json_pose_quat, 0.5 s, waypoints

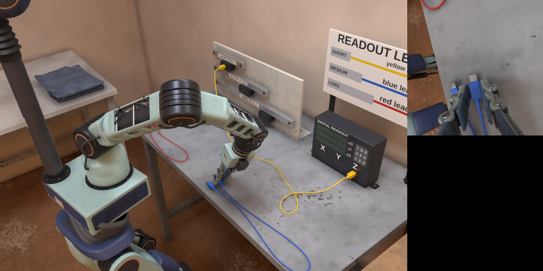R 348 -171 29, -9 47 -88, 93 -28 -24, 20. Base. Camera -382 -889 919, 56 60 -56, 69 -72 -8
{"arm": {"position": [0.348, -0.171, 0.029], "rotation": [0.225, -0.794, -0.555, -0.102], "gripper": 0.020}, "base": [0.000, 0.000, 0.000]}

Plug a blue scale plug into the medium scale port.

{"arm": {"position": [0.340, -0.173, 0.029], "rotation": [0.130, -0.784, -0.581, -0.176]}}
